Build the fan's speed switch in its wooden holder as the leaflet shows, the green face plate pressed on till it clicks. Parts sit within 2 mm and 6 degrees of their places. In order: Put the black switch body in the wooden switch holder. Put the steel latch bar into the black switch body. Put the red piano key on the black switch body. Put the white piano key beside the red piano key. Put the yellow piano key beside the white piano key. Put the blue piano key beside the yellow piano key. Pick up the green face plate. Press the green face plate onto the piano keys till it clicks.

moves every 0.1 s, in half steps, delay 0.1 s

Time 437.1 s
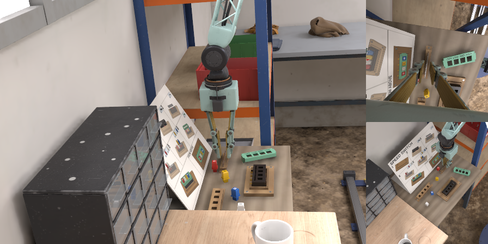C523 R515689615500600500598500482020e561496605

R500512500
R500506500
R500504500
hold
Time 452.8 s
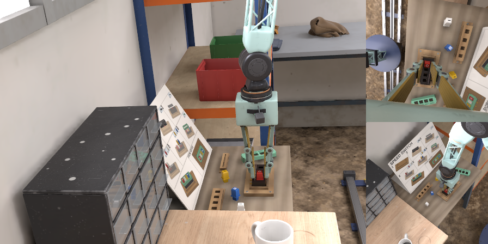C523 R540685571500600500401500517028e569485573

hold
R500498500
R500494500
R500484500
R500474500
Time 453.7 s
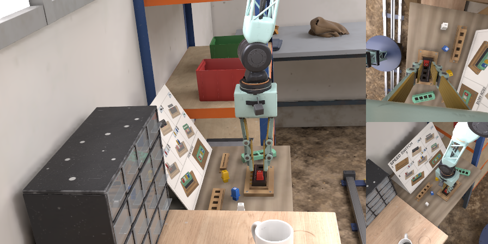C523 R538676568499600500401499517031e576480570

R450498407501496498500
R444510395498494499500
R441524391497494501500
R446532399497496501500
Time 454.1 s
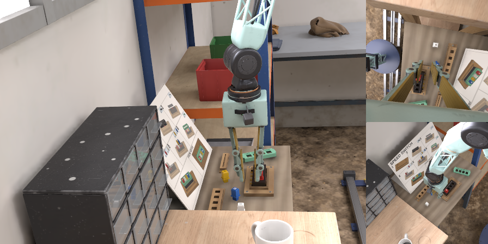C523 R527677548501600501401501513031e572484556

R460532424
R476528454496498502500
R489520480
R496510492
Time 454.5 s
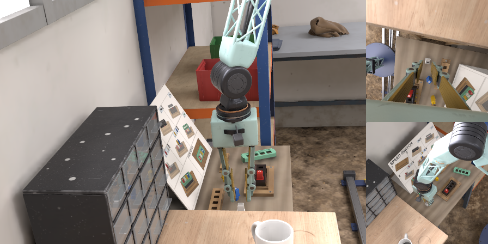C523 R521683536501600501401501512031e567491548

hold
hold
hold
hold
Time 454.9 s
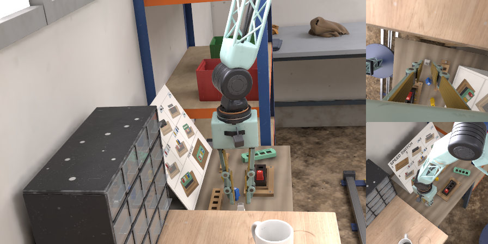C523 R521683536500600500401500512031e567491548

hold
R499502502
R501504503
R502508501500502500500
R502512501
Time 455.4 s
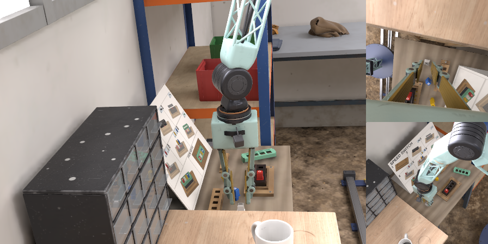C523 R521684536500600500401500512031e567491548

R500518500
R500520500
R500518500
R500514500
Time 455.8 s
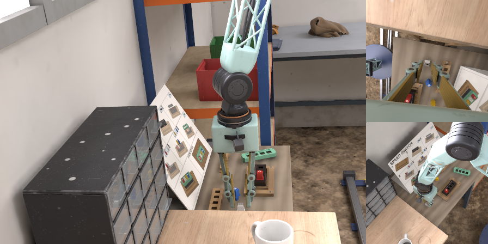C523 R522688536501600500401501513031e564494548

R500510500
hold
hold
R500500500500500500477
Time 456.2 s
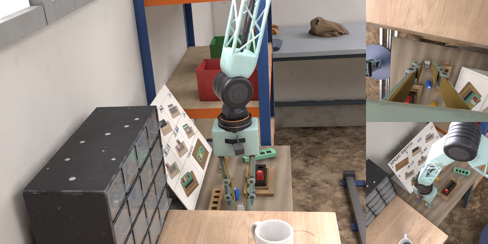C523 R522689536500600500401500513031e563495548

hold
hold
hold
hold
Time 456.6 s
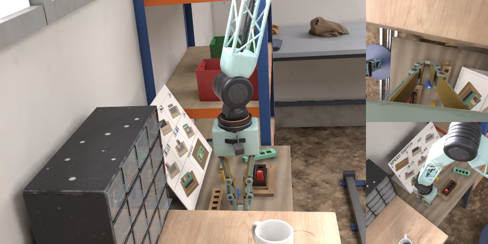C523 R521689536500600500401500513017e563495548

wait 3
R500496500
R502488501
R505470511
R512452525
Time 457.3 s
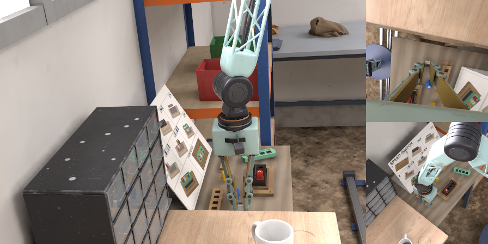C523 R522688537500600500401500513017e565493548

R526434554500502500500
R540428579
R548436599501504498500
R552450607
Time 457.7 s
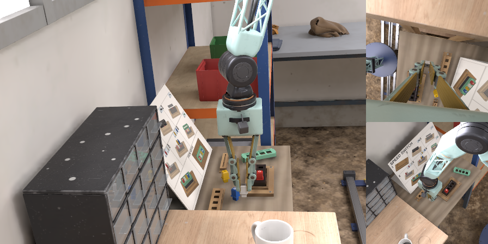C523 R528674549499600499401499514017e576480561

R551474609502504497500
R550492603
R541510584
R531520560505502496500
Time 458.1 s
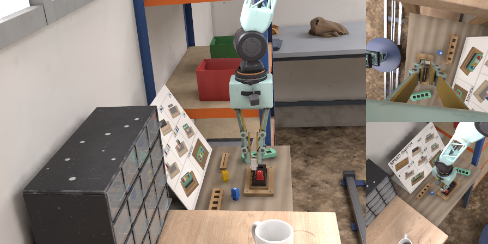C523 R538669571499600498401499516017e581475575

R518532534505502496500
R507540515
R501538503
R500530500
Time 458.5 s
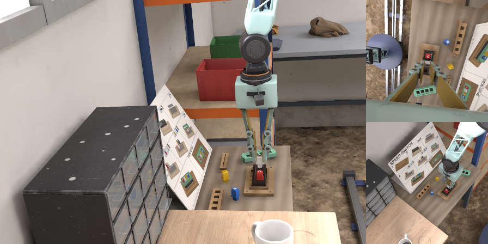C523 R541676577500600500401501517017e575479577

R500518500
R500510500
hold
R500502500
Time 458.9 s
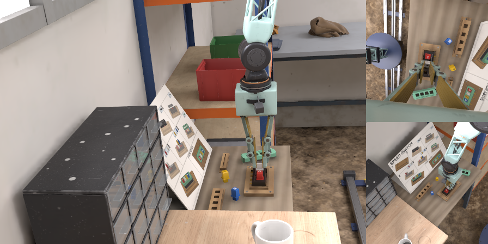C523 R541679577500600500401500517017e573481577

hold
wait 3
R500502500
R500506500
R500512500
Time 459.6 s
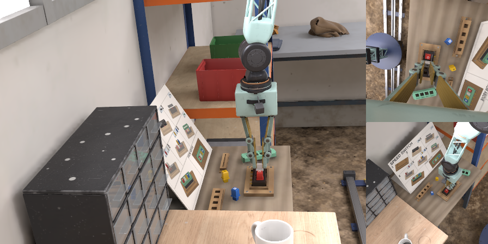C523 R541680577500600500401500517017e573482577

R500516500
R500516500
R500514500
R500512500
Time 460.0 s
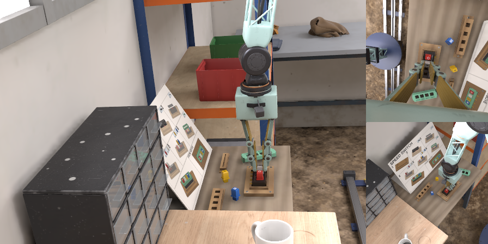C523 R541683577500600500401500517017e570484577

R500508500
R500504500
hold
hold
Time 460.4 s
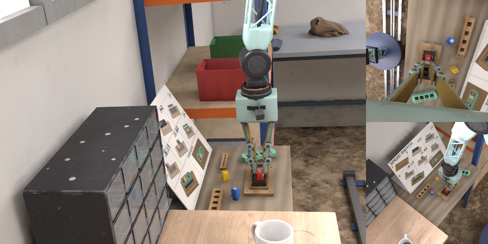C523 R541684577500600500401500517017e569485577

R500502500500502500511
hold
hold
hold
hold
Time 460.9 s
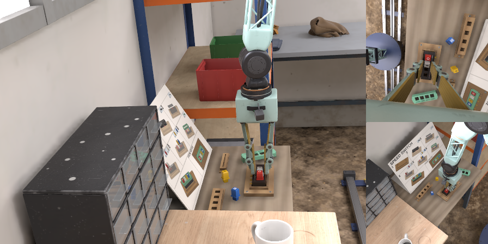C523 R541685577500600500402500518028e569485577

hold
hold
hold
hold
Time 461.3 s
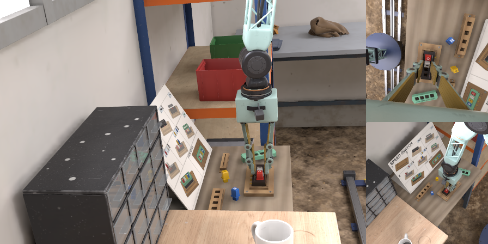C523 R541685577500600500402500518028e569485577

R500496500
R500492500
R500484500
R500476500500498500503
R496468502500496500503
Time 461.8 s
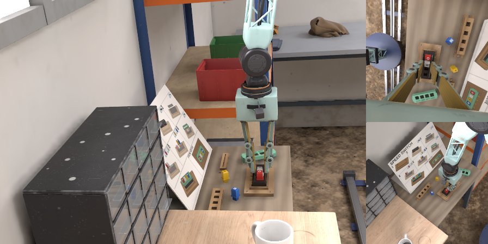C523 R541682577500600500402500518028e571483577

R485464504500492500503
R460470512500480500500
R433482519500466500500
R407498528499454497500
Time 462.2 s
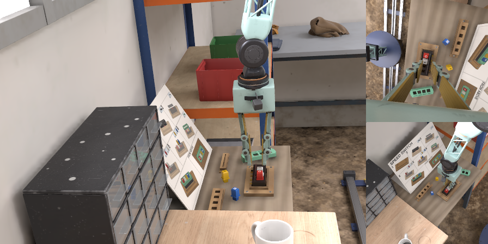C523 R536676579500600500400500507031e575480579

R396512530500448500500
R407524526500454500500
R433530519501466503500
R463532511502480504500
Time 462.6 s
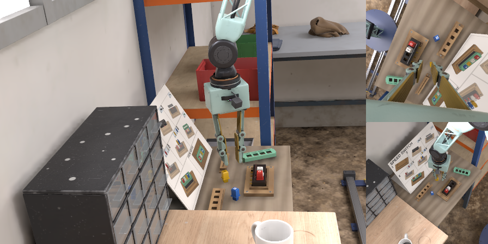C523 R516678584502600499404502474031e566489583

R487528505501492506500
R497518501
R502510501
hold
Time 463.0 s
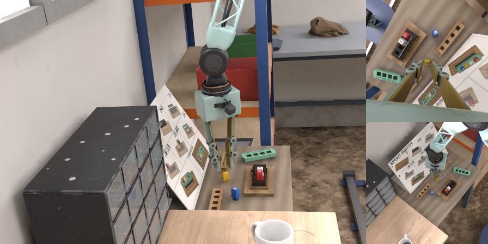C523 R513683585501600500405501468031e562492583

hold
hold
hold
hold
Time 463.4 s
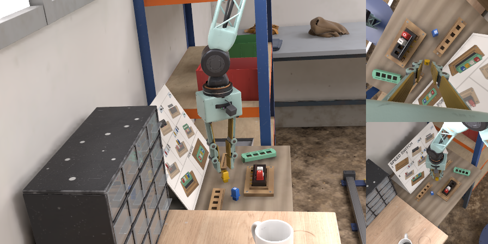C523 R513683585500600500405500468031e563492583

R501502498
R501504498
R500508500
R500512500
R500518500
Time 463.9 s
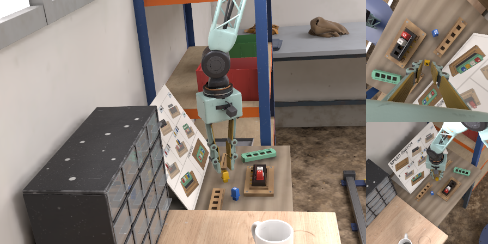C523 R513685585500600500405500468031e562493583

R500520500
R500518500
R500514500
R500508500
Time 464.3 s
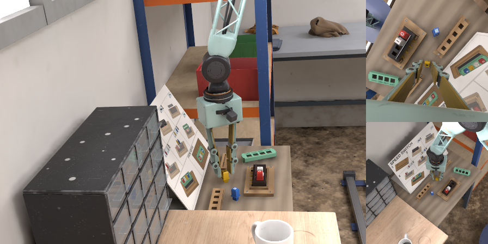C523 R513689585500600500405500468031e559495583

R500506500
hold
R500500500500500500477
hold
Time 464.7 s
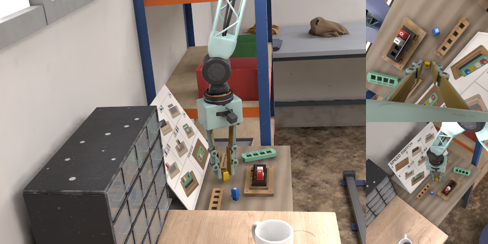C523 R513689585500600500405500468031e559496583

hold
hold
hold
hold
